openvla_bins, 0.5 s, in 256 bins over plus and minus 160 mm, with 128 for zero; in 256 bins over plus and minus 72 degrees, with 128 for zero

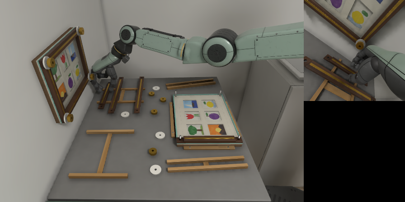R -204 -58 939, 0 81 58, -100 -2 2, 28, tips 19 33 149, 30 79 150, 8 79 150, -14 49 79. Base. Camera 1306, -4 -81 -58

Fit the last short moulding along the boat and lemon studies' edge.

129 135 133 128 128 128 62 128 128 128 128 128 128 128 128 128 128 128 128 128 128 128
